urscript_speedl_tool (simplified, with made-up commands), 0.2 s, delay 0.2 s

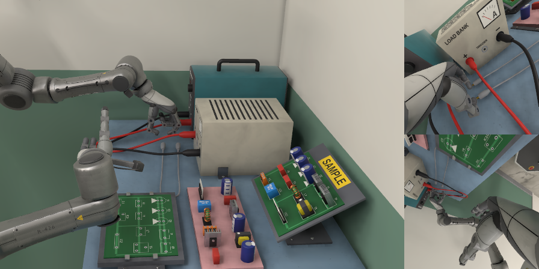R -215 498 1142, -4 -47 88, -31 84 44, 104, tips 9 -10 133, 25 112 135, 7 113 135, -11 113 131. L -96 680 1534, 0 100 0, -100 0 -4, 13, tips 16 -31 122, 18 -71 123, 7 -47 80, -11 -44 71. Base. Camera 723, 2 40 91, 100 -4 0

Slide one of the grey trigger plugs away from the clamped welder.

right: speedl(in_tool([0.000, 0.000, 0.000, 0.00, 0.00, 0.00]), a=5)
right: rq_move(0)
right: set_thumb([0.000, 0.000, 0.000])
right: set_index([0.000, 0.000, 0.000])
right: set_middle([0.000, 0.000, 0.000])
right: set_ring([0.000, 0.000, 0.000])
left: speedl(in_tool([0.024, -0.002, 0.073, 0.00, 0.00, 0.00]), a=5)
left: rq_move(228)
left: set_thumb([0.001, -0.013, 0.000])
left: set_index([0.000, 0.000, 0.000])
left: set_middle([0.000, 0.000, 0.000])
left: set_ring([0.000, 0.000, 0.000])
set_base([0.000, 0.000, 0.00])
